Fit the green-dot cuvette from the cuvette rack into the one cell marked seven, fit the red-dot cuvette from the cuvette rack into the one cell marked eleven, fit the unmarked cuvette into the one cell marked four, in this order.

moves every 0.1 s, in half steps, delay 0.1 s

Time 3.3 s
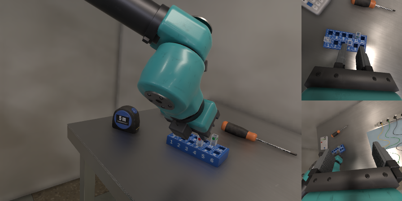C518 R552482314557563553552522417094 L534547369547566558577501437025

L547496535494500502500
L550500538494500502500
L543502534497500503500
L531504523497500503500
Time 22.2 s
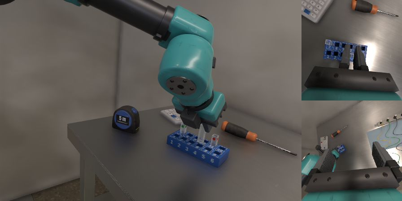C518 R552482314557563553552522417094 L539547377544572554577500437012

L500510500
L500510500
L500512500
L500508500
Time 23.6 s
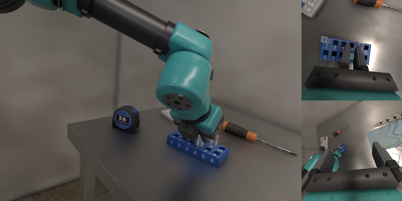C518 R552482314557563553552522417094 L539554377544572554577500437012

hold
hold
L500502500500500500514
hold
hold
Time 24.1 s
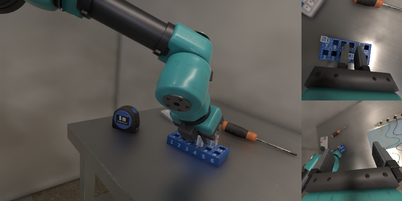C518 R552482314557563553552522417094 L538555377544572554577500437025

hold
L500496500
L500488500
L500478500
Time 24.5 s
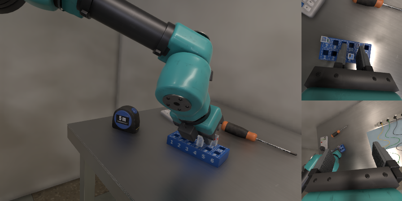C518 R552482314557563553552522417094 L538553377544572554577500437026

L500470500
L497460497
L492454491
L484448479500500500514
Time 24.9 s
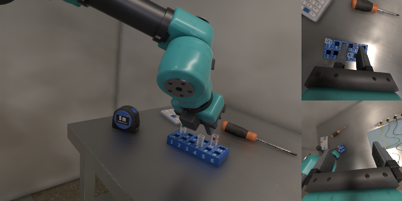C518 R552482314557563553552522417094 L538545376544572554577500437026

L472442466
L464444457500500500525
L462452454
L467460460500500503521
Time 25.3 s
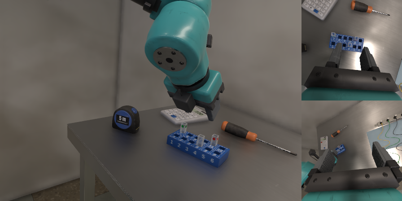C518 R552482314557563553552522417094 L531533367544572554577500437053

L472464466
L480476478500500500508
L490484485
L495492494
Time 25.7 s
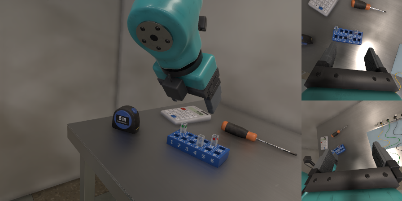C518 R552482314557563553552522417094 L526527362544572554577500436070

hold
hold
hold
hold
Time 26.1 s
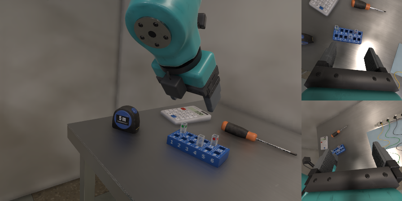C518 R552482314557563553552522417094 L526527361544572554577500436070

hold
hold
hold
hold
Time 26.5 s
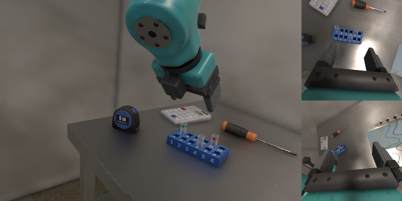C518 R552482314557563553552522417094 L526527361544572554577500436070

hold
hold
hold
hold
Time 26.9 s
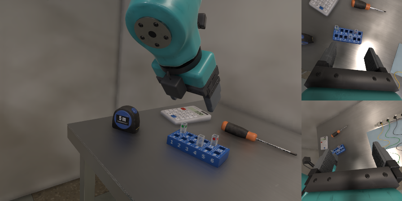C518 R552482314557563553552522417094 L526527361544572554577500436070

done
